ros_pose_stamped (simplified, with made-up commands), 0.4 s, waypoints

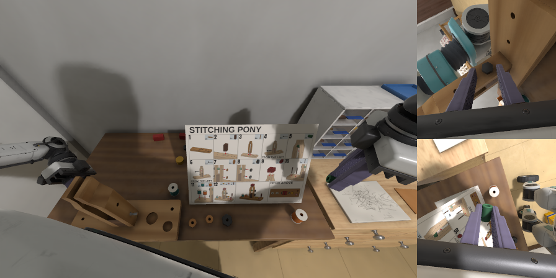R 388 -243 231, 0 -1 -100, -97 24 0, 18. L 201 389 95, -40 -84 -36, 46 16 -87, 39. Base. Head 15 47. Camera 147 21 559, 66 18 -73, 26 -97 0
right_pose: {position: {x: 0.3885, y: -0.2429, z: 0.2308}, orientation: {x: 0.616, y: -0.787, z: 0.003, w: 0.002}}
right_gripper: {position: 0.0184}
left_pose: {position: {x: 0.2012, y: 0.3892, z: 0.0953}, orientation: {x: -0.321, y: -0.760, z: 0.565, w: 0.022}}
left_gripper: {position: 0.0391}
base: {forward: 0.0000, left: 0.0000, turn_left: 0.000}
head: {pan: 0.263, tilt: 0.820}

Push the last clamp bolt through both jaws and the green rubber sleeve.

right_pose: {position: {x: 0.3886, y: -0.2430, z: 0.2307}, orientation: {x: 0.616, y: -0.787, z: 0.003, w: 0.002}}
right_gripper: {position: 0.0000}
left_pose: {position: {x: 0.2802, y: 0.3729, z: 0.1465}, orientation: {x: -0.182, y: -0.821, z: 0.534, w: 0.090}}
base: {forward: -0.0001, left: 0.0000, turn_left: 0.000}
head: {pan: 0.262, tilt: 0.820}
